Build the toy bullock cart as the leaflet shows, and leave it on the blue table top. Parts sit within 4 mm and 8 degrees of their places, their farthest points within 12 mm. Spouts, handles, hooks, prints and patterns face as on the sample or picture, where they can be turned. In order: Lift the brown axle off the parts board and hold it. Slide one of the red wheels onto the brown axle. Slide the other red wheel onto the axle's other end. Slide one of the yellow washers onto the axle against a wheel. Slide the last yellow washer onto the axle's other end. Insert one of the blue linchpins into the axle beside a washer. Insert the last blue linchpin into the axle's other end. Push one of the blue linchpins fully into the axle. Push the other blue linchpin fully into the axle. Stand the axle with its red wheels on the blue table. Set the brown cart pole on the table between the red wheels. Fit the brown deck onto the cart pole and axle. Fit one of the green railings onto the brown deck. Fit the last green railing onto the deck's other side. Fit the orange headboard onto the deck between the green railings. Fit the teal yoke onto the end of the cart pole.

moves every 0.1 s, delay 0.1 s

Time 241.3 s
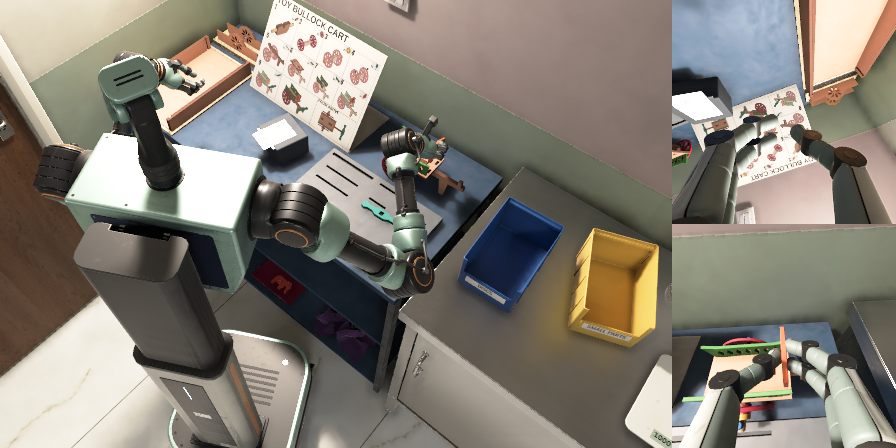C556 R572798509552565556575498434000t500491645i512508646m488508646e543782399 L403786560544568558446468578013t500516646i512486647m488485647e359794466

R500513498
R499514499500500500500
R499512499 L499499499
R499510499
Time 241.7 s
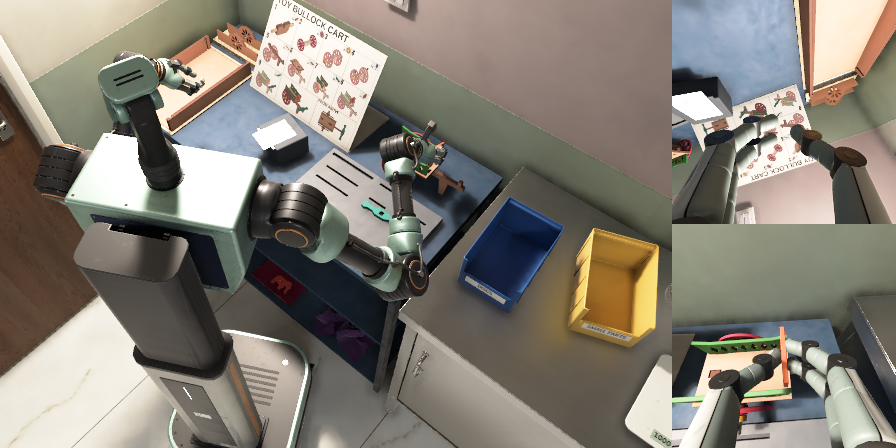C556 R572803508553564556574497433000t500491645i512508646m488508646e540785399 L403786560544568558446468578013t500516646i512486647m488485647e359794466

R500505499
hold
hold
R499502499499500499500
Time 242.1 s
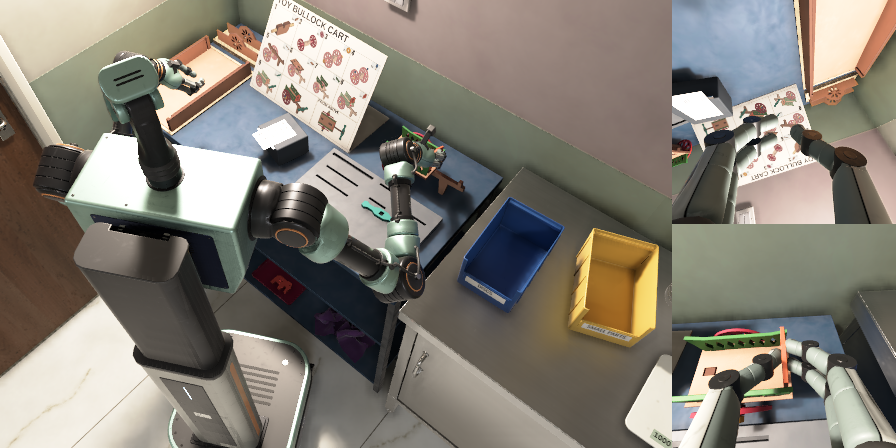C556 R572807509552564556574497433000t500491645i512508646m488508646e538787398 L403786560544568558446468578013t500516646i512486647m488485647e359794466

R499506499
R499507499
R499506498
R500503498
